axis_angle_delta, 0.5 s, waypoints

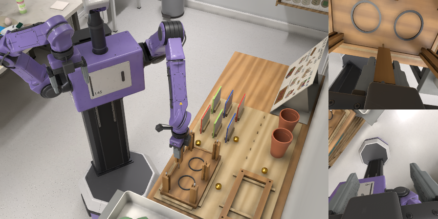R 374 -200 600, 0 0 -100, 0 -100 0, 94. L 489 155 150, 0 0 -100, 60 -80 0, 30. Base. Camera 1375 -339 1454, -63 30 -72, 45 89 -1

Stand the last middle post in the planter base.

right position: 0.0 0.0 0.0
left position: 0.0 0.1 -0.8; gripper: 2.0
base: 0.0 0.0 0.0
